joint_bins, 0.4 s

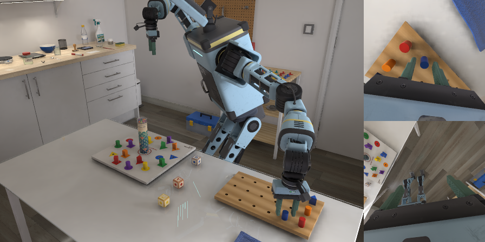R joints 1 136 44 122 -47 79 -127, 361 -237 425, 0 0 -100, 0 -100 0, 110. L joints 139 115 -134 52 94 -68 12, 76 822 49, 2 -1 -100, 95 -31 2, 42. Torso joints 447. Base. Camera 615 1527 778, -21 -88 -42, -97 24 -1

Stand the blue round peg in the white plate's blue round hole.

128 128 128 128 128 128 128 255 133 127 122 125 129 130 127 97 128 128 128 128
